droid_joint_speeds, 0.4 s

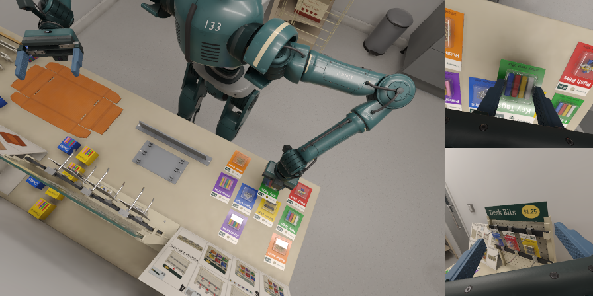R joints 84 76 -84 127 34 -1 -125, 483 -149 411, 65 76 1, 76 -65 1, 110. L joints 72 112 -108 129 68 -57 36, 209 455 65, 5 3 -100, -22 98 2, 47. Torso joints 434. Base. Camera 542 391 878, -36 -19 -91, -63 77 9

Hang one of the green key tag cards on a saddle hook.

[0.00, 0.00, 0.00, 0.00, 0.00, 0.00, 0.00, 0.00, 0.10, -0.40, 0.06, 0.10, -0.71, 0.16, 0.85, 0.68, 0.000, 0.000, 0.000, 0.000]
